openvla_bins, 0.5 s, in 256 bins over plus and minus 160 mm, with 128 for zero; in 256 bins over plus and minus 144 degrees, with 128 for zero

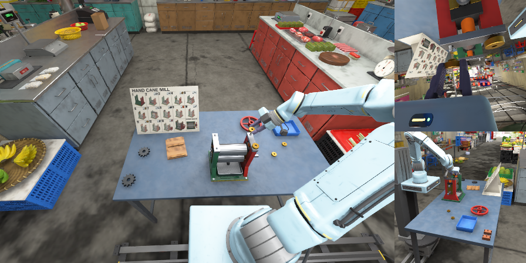R 259 -2 670, -64 52 57, 4 76 -65, 27. Base. Head 0 49. Camera 779, 0 -65 -76

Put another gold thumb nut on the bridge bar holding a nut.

130 138 140 128 128 129 67 128 128 128 128 128
